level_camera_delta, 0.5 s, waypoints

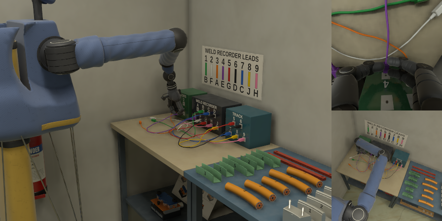R 64 696 2480, 19 97 18, -46 -7 89, 5, tips 0 -16 159, 15 9 160, -15 13 160. Base. Camera 739, 0 26 97, 100 2 0

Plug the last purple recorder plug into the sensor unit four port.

R510499505500500499495t500518489i500485491m500486493 B500500500
